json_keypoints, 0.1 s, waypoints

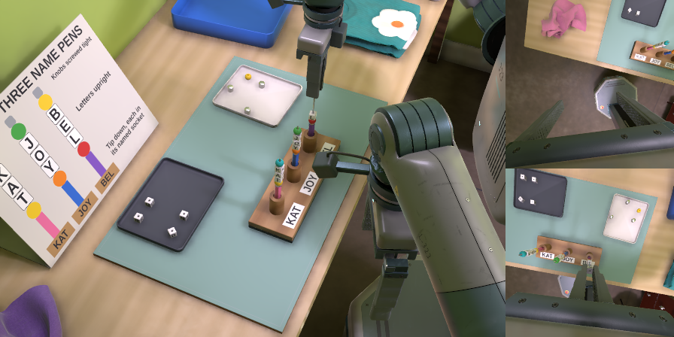R 424 -177 209, 0 0 -100, -34 -94 0, 14. L 364 299 332, 0 0 -100, 0 -100 0, 128. Base. Camera 513 771 1098, 2 -64 -77, -100 -3 0
{"right": {"points": [424.4, -177.2, 328.8, 430.2, -161.6, 208.8, 418.8, -193.4, 208.8]}, "left": {"points": [363.8, 299.5, 452.1, 363.6, 225.3, 332.1, 363.5, 373.3, 332.0]}, "base": [0.0, 0.0, 0.000]}

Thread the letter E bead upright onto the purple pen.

{"right": {"points": [423.1, -176.6, 311.1, 428.7, -162.6, 191.1, 418.4, -191.6, 191.1]}, "left": {"points": [363.8, 300.0, 451.8, 363.7, 225.9, 331.9, 363.5, 373.9, 331.8]}, "base": [-0.1, -0.4, 0.000]}
